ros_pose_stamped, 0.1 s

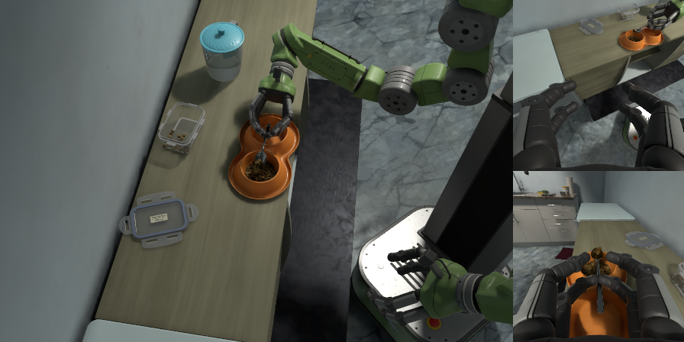R 467 -387 89, 74 60 -31, 64 -76 5, 22, tips 18 -19 146, 18 19 147, -18 6 143, -18 -7 142. L 560 101 227, 25 -68 -69, -94 -34 -1, 64, tips 18 40 147, 18 -40 147, -18 -40 146, -18 40 146. Camera 969 273 1128, -33 -46 -82, -81 59 0
right_pose: {position: {x: 0.4665, y: -0.3868, z: 0.0890}, orientation: {x: -0.753, y: -0.293, z: -0.560, w: 0.182}}
right_gripper: {position: 0.0218}
right_thumb: {thumb_x: 0.0184, thumb_y: -0.0190, thumb_z: 0.1465}
right_index: {index_x: 0.0184, index_y: 0.0188, index_z: 0.1467}
right_middle: {middle_x: -0.0184, middle_y: 0.0060, middle_z: 0.1426}
right_ring: {ring_x: -0.0184, ring_y: -0.0066, ring_z: 0.1423}
left_pose: {position: {x: 0.5600, y: 0.1011, z: 0.2268}, orientation: {x: 0.751, y: -0.529, z: 0.326, w: 0.224}}
left_gripper: {position: 0.0645}
left_thumb: {thumb_x: 0.0184, thumb_y: 0.0403, thumb_z: 0.1467}
left_index: {index_x: 0.0184, index_y: -0.0402, index_z: 0.1466}
left_middle: {middle_x: -0.0184, middle_y: -0.0403, middle_z: 0.1464}
left_ring: {ring_x: -0.0184, ring_y: 0.0403, ring_z: 0.1463}

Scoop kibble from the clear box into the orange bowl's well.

right_pose: {position: {x: 0.4685, y: -0.3862, z: 0.0941}, orientation: {x: -0.775, y: -0.305, z: -0.528, w: 0.166}}
right_gripper: {position: 0.0217}
right_thumb: {thumb_x: 0.0184, thumb_y: -0.0191, thumb_z: 0.1470}
right_index: {index_x: 0.0184, index_y: 0.0192, index_z: 0.1470}
right_middle: {middle_x: -0.0184, middle_y: -0.0124, middle_z: 0.1317}
right_ring: {ring_x: -0.0184, ring_y: 0.0118, ring_z: 0.1315}
left_pose: {position: {x: 0.5600, y: 0.1010, z: 0.2268}, orientation: {x: 0.751, y: -0.529, z: 0.326, w: 0.224}}
left_gripper: {position: 0.0649}
left_thumb: {thumb_x: 0.0184, thumb_y: 0.0398, thumb_z: 0.1467}
left_index: {index_x: 0.0184, index_y: -0.0405, index_z: 0.1466}
left_middle: {middle_x: -0.0184, middle_y: -0.0409, middle_z: 0.1464}
left_ring: {ring_x: -0.0184, ring_y: 0.0409, ring_z: 0.1463}
